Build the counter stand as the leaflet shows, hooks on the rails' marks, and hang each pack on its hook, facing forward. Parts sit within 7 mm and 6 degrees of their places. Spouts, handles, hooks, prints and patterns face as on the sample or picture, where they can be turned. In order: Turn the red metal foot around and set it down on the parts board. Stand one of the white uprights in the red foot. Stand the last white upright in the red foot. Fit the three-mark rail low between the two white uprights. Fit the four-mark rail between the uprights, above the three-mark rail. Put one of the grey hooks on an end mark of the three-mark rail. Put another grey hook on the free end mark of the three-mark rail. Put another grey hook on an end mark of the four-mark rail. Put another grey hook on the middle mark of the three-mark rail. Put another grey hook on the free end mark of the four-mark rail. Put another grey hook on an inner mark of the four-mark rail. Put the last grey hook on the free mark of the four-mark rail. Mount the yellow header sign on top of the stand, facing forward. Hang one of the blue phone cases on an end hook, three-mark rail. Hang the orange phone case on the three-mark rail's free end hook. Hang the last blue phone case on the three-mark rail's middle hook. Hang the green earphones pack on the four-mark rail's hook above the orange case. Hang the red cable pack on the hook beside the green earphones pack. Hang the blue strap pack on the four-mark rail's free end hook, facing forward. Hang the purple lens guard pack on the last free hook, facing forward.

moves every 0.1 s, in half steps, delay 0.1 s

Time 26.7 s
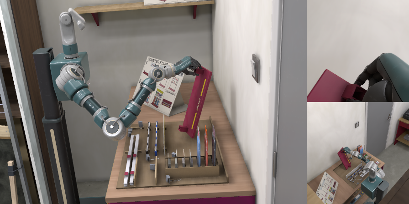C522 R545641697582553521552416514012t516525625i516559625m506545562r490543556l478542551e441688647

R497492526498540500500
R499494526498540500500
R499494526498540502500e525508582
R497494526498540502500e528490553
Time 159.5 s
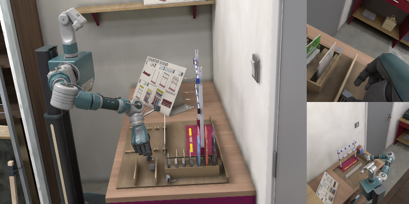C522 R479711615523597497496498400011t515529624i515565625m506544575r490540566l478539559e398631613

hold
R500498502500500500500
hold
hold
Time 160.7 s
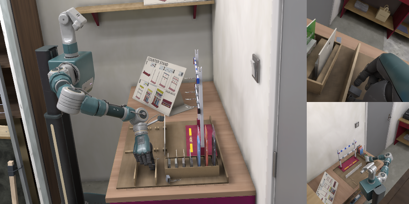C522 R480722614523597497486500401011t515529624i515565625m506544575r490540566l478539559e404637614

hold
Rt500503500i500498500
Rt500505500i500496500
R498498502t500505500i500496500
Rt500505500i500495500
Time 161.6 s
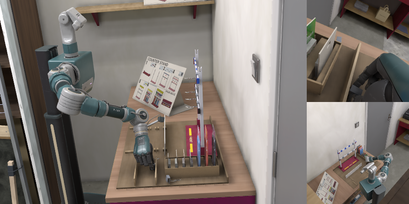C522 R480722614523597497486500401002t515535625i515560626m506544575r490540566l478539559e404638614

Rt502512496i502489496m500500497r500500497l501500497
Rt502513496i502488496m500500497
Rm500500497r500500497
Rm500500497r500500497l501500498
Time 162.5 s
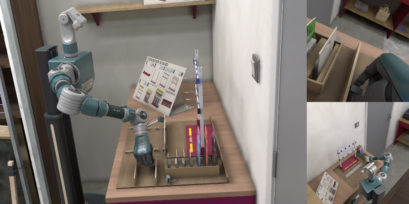C522 R480722614523597497486500401000t515536624i516558625m506544568r491540560l479539554e404638614

R501460506494500501500m500500497r499501498l500501498
R506436515494496501500
R513422531494488501500
R523420546498476500500m500501498r500501499l500501499
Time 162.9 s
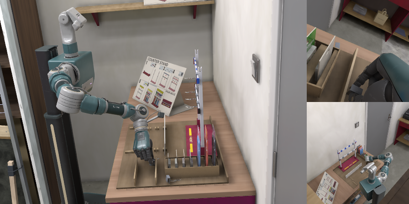C522 R481715615523597494487497401000t515536624i516558625m506545564r490541557l479541552e403636614

R531428561502466502500e507468505
R535432569504462502500e507466505
R538430570504462500500r500502499e509470507
R535430569504462500500e509474507
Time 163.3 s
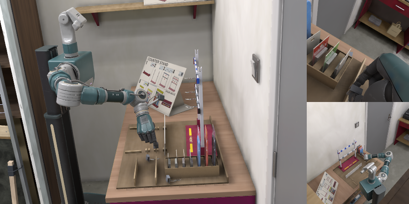C522 R487699626523597499508497400001t515536624i516558625m506546563r490542556l478542551e404629615

R535432569504462500500e511472509
R537432568504462500500
R538432570504460502500
R537430568504460502500
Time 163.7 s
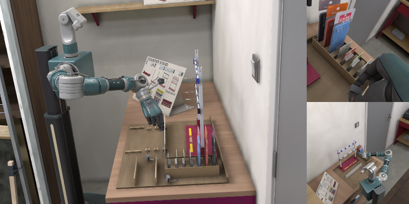C522 R495686640522597508535500406001t515536624i516558625m506546562r490543556l478542551e406623617

R535430569504462502500
R535430569504462502500e522470518
R538432570504462502500e526470521
R538432570504462502500e529472523
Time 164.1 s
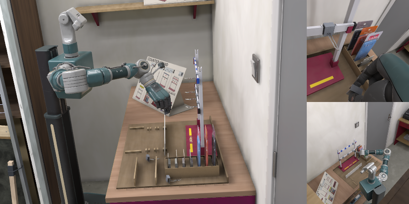C522 R502671655516597516559504420001t515536624i516558625m506546562r490543556l478542551e411618620

R538432570504462504500
R538430570504462504500
R538432570504462502500
R536432571502462502500
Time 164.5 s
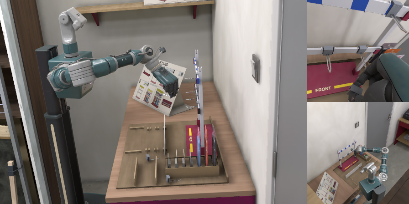C522 R510657669508597523579508439001t515536624i516559625m506546562r490543556l478542551e418612626

R536432571502462502500e543478542
R538432572502462504500e545478547
R538432570502462504500e550482553
R538432570502462504500e553486559
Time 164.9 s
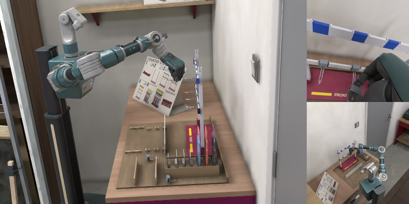C522 R518643683499597526592511463001t515536624i516559625m506546562r490543556l478542551e427607635

R540434570502462502500e553488567
R547440563500464502500e559490580
R556450552500470502500e560494590
R554470533502482502500e551500581
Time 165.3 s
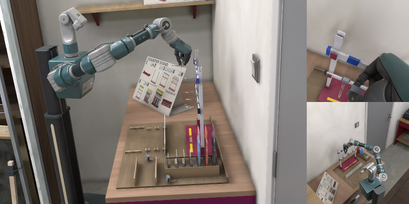C522 R527629697490596525598513489001t515536624i516558625m506546562r490543556l478542551e438604649

R546488513
R524496501
R506498499500500498500
hold
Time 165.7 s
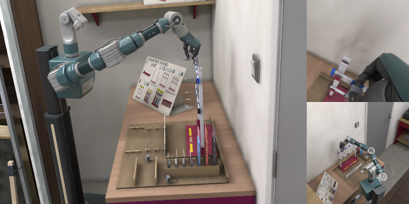C522 R536626701486596525599515497001t515536624i516559625m506546562r490543556l478542551e445604662

hold
R498500504
hold
R498500504
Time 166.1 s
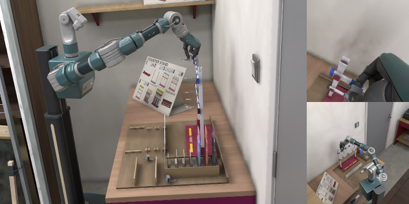C522 R536625701487596525599514497001t515536624i516559625m506546562r490543556l478542551e445604662

R498500504
hold
R496500504
hold
hold
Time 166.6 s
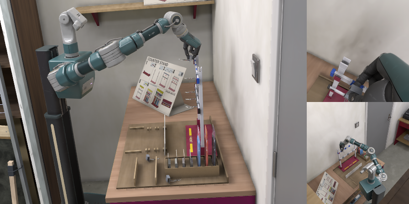C522 R536626701487596525599514497001t515536624i516559625m506546562r490543556l478542551e445604662

R508500501500502496500
R516500498497504494500
R522502498497504492500
R520504500499504492500
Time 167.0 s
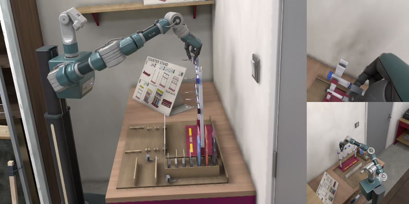C522 R539626701490596524599511495001t515536624i516559625m506546562r490543556l478542551e446604663

R512512501
R502518502500502498500
R498524502500502496500
R496524502
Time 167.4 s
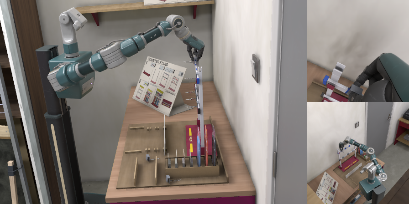C522 R541629700493597525599508494001t515536624i516559625m506546562r490543556l478542551e446606663

R496516502500500498500
hold
hold
hold
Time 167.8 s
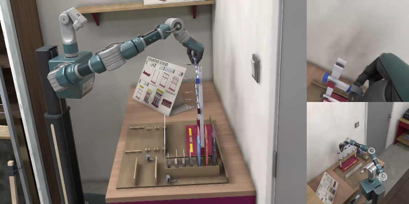C522 R541631700495597525600507494001t515536624i516558625m506546562r490543556l478542551e446608660

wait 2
Rt502509497i501490496
Rt501503499i501496499
Rt500499500i500501500
Rt500499500i500502500
Rt500499500i500502500
Rt500498500i500502500
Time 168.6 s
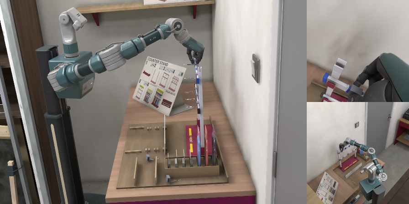C522 R541632700495597525600507494003t515535624i516560625m506546562r490543556l478542551e446608660

Rt500495500i499505500m500500501r500499501l500500501
Rt500495500i499504500m500499505r500498504l500499503
Rm500498507l501497504
Rt500498500m500497506r500498506l500499504
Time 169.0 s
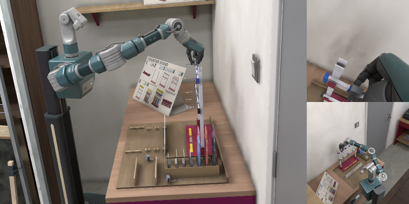C522 R541632700495597525600507494009t515531624i515564625m507545564r490542557l478541552e446608660

R498496502m500500505r500500504l500499502
R498482502m500500505r500500504l500500502
R494466505m500501504r500500502
R468458505498502500500r500500502l501500502e483474492
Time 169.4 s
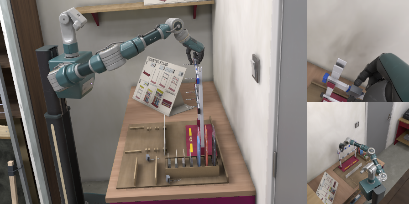C522 R541630700495597525600507494011t515529624i515565625m507543572r490541563l478539556e446607660

R440462500498506500500r500500502e466470461
R426480488496518500500l500500502e454474443
R431504477494530501500r500499501l500500502e454480447
R439520474494536501500e457482454
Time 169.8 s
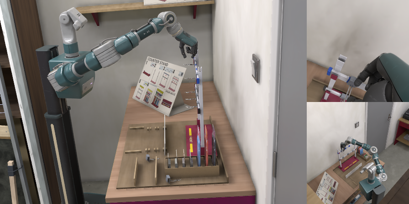C522 R532624699496597524599507488011t515529624i515565625m507544574r490541565l479539558e439601654

R443522474494538503500
R445520474492538503500
R447520473492538503500
R447524473492538503500
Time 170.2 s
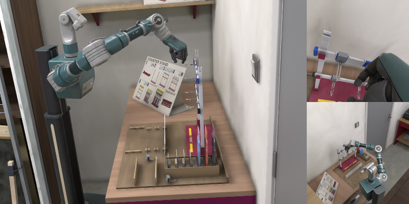C522 R520628693502598520592506461011t515529624i515565625m507544574r490540566l478539559e430598645

R449524473494538503500
R451526473494538505500e479486490
R453526475494538505500
R455528473492538505500
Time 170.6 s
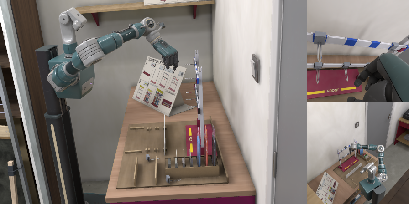C522 R510633686505599515578505438011t515529624i515565625m507544574r490540566l478539559e425595641

R457528472494538505500
R459530472495538507500
R459532472495538507500
R461532474495538507500
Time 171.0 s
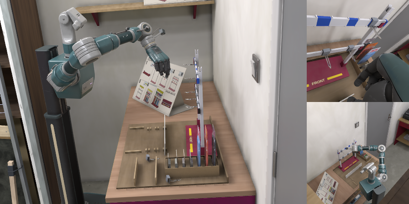C522 R501639680505599509558505418011t515529624i515565625m507544574r490540566l478539559e422594640

R463534474495538507500e498500498
R467536473497538506500e500502498
R467536471497538506500e502504498
R469538471497538506500e500500500
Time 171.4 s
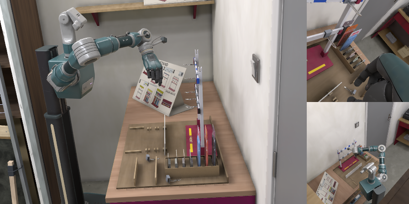C522 R493647673503600505533504406011t515529624i515565625m507544574r490540566l478539559e422594639

R471538473497538506500e501494506
R473538473499538506500e502498504
R475540471499538506500e506510497
R477544470499538508500e509518493
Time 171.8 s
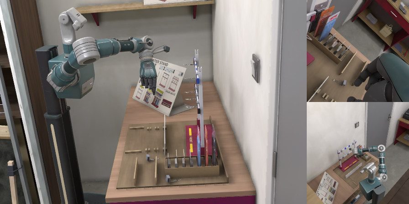C522 R487655666500600503506503400011t515529624i515565625m507544574r490540566l478539559e422593640

R477546470499538508500
R481546470501538506500
R481546470501538506500
R483546470501538506500
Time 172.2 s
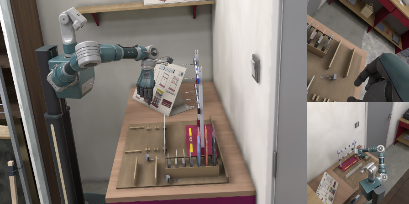C522 R483664660496600504478503402011t515529624i515565625m507544574r490540566l478539559e424598638

R485548471501538506500
R487550469501538506500
R487552469503538506500
R489552469503538506500e509532491
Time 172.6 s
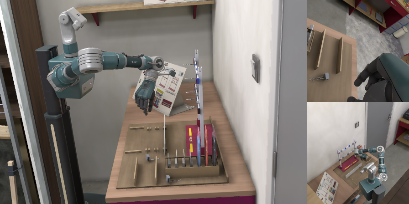C522 R480675653493600506452502412011t515529624i515565625m507544574r490540566l478539559e426604636

R491554469505538506500e509532493
R493554471505536506500
R495556468505538506500
R497558468504538504500
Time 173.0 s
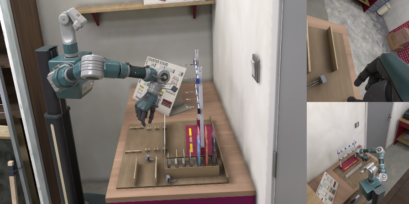C522 R478686646491599511430501428011t515529624i515565625m507544574r490540566l478539559e427611634

R497560468504538504500
R497560470504538504500
R499560470504538504500
R501558470504536504500
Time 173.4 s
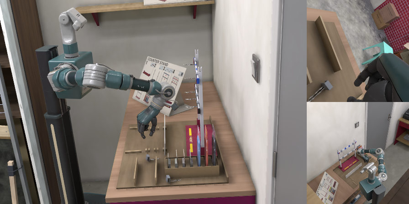C522 R477699639491598516413501450011t515529624i515565625m507544574r490540566l478539559e429621632

R501554470504534504500
R500544478504528502500
R499530486502520502500
R497514494
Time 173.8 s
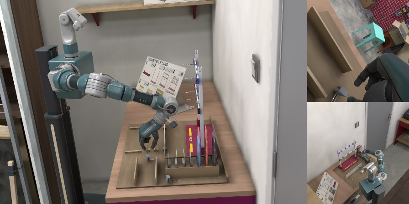C522 R478710633493597522404500473011t515529624i515565625m507544574r490540566l478539559e431630631

R498504500
hold
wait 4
R498496502
hold
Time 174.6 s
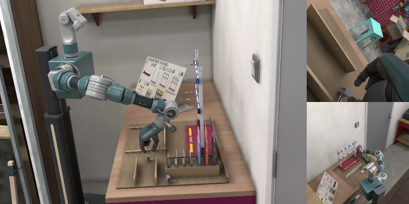C522 R478712632494597522403499477011t515529624i515565625m507544574r490540566l478539559e431632631

hold
hold
R496510504500502500500e504506504
R495522507e504512504
R491532509502502500500e504518502
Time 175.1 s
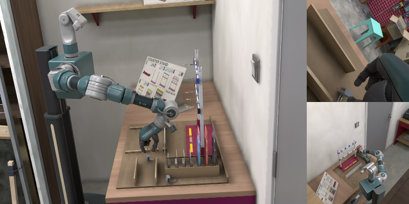C522 R477713632494597522403499477011t515529624i515565625m507544574r490540566l478539559e431632631

R489534509e504518502
R489532509
R491526509
R495514507
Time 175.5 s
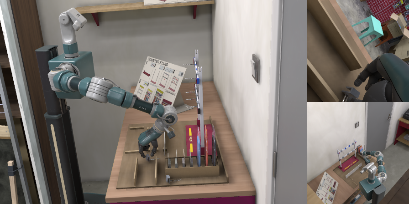C522 R476720633494597523402499478011t515529624i515565625m507544574r490540566l478539559e432635631

hold
hold
Rt500502500i500497500
Rt500504500i501495500
Rt500504500
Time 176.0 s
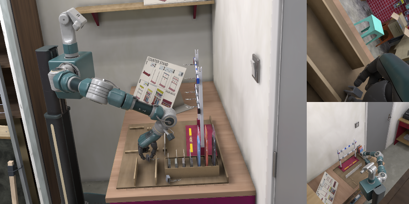C522 R475722634494597523402499478009t515530624i515564625m507544574r490540566l478539559e431636631

Rt500504500i501495500
Rt500504500i500495500
Ri500495500
Rt500501499i500498499
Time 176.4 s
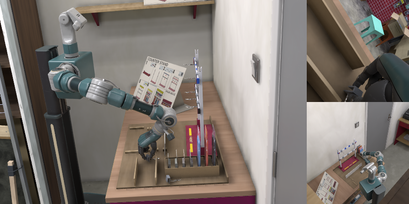C522 R475722634494597523402499478003t515534624i516559626m507544574r490540566l478539559e431636631

Rt500506498i501493497m500500499r500500499l500500499
Rt501511497i502489496m500500497r500500497l501500497
Rt501512496i502488496
Rt501512496m500500497r500500497
